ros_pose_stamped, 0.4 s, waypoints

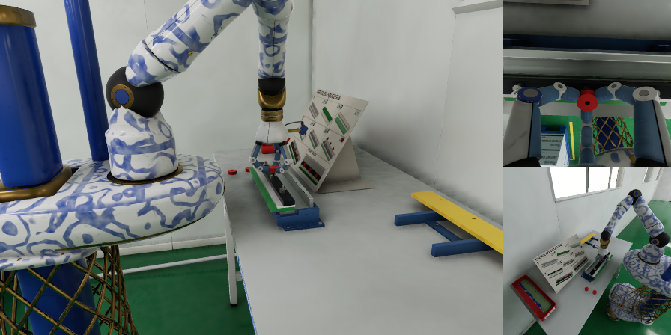R 382 167 83, 0 1 -100, -48 -88 -1, 23, tips 0 -20 131, 18 10 131, -16 8 131. Base. Camera 165 -772 406, 16 94 -30, 98 -18 -4
pose: {position: {x: 0.3817, y: 0.1668, z: 0.0829}, orientation: {x: -0.969, y: 0.248, z: 0.002, w: 0.004}}
gripper: {position: 0.0231}
thumb: {thumb_x: 0.0000, thumb_y: -0.0204, thumb_z: 0.1313}
index: {index_x: 0.0182, index_y: 0.0098, index_z: 0.1309}
middle: {middle_x: -0.0156, middle_y: 0.0083, middle_z: 0.1312}
base: {forward: 0.0000, left: 0.0000, turn_left: 0.000}

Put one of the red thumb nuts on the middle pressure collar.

pose: {position: {x: 0.3814, y: 0.1675, z: 0.0796}, orientation: {x: -0.969, y: 0.248, z: 0.002, w: 0.004}}
gripper: {position: 0.0080}
thumb: {thumb_x: 0.0000, thumb_y: -0.0149, thumb_z: 0.1286}
index: {index_x: 0.0080, index_y: 0.0045, index_z: 0.1258}
middle: {middle_x: -0.0071, middle_y: 0.0047, middle_z: 0.1267}
